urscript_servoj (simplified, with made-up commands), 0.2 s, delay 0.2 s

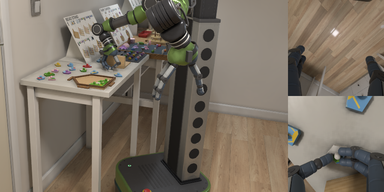R joints 38 -13 80 11 -108 15, 231 -308 8, -3 4 -100, 60 -80 -5, 10, tips 0 -14 129, 12 13 130, -12 13 130. L joints 56 34 60 -36 -114 -65, 341 703 241, 0 0 -100, -100 0 0, 126, tips 0 75 145, 12 -74 147, -12 -74 147. Torso joints 830. Base. Camera 831 1563 589, -38 -86 -35, -92 38 6
right: servoj([0.6619, -0.2273, 1.3883, 0.1951, -1.8854, 0.2582])
right: rq_move(235)
right: set_thumb([0.000, -0.014, 0.129])
right: set_index([0.012, 0.013, 0.130])
right: set_middle([-0.012, 0.013, 0.130])
left: servoj([0.9692, 0.5894, 1.0457, -0.6211, -1.9967, -1.1274])
left: rq_move(0)
left: set_thumb([0.000, 0.075, 0.145])
left: set_index([0.012, -0.074, 0.147])
left: set_middle([-0.012, -0.074, 0.147])
set_torso([0.830])
set_base([0.000, 0.000, 0.0000])

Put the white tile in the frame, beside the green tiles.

right: servoj([0.6616, -0.2271, 1.3872, 0.1950, -1.8849, 0.2583])
right: rq_move(255)
right: set_thumb([0.000, -0.008, 0.129])
right: set_index([0.012, 0.005, 0.131])
right: set_middle([-0.012, 0.005, 0.130])
set_base([0.000, 0.000, -0.0001])
